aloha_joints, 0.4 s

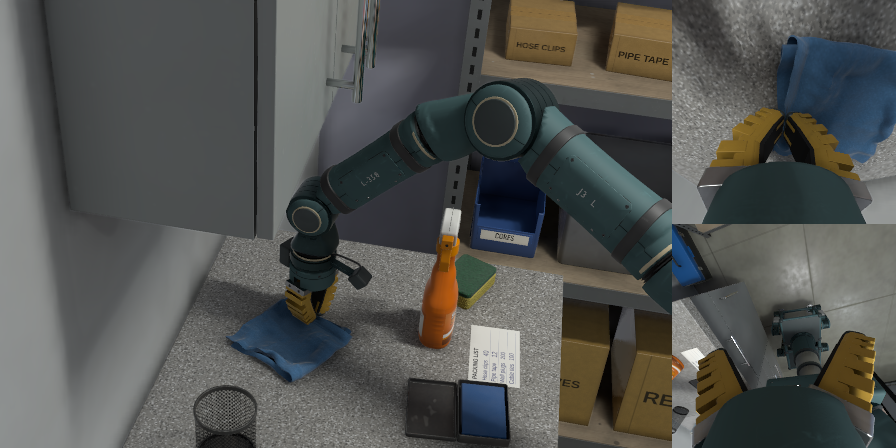R joints -43 37 -9 104 -14 52 44, 459 75 248, 0 0 -100, 0 -100 0, 87. L joints 53 48 -33 75 26 44 158, 243 744 22, 0 0 -100, -91 40 0, 1. Torso joints 185. Camera -905 384 1058, 78 22 -59, 31 -95 5
[0.924, 0.836, -0.578, 1.314, 0.459, 0.775, 2.750, 0.01, -0.745, 0.638, -0.164, 1.812, -0.240, 0.914, 0.771, 1.00, 0.185]

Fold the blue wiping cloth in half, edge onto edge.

[0.925, 0.840, -0.602, 1.277, 0.472, 0.814, 2.820, 0.01, -0.745, 0.638, -0.164, 1.811, -0.240, 0.914, 0.771, 1.00, 0.185]
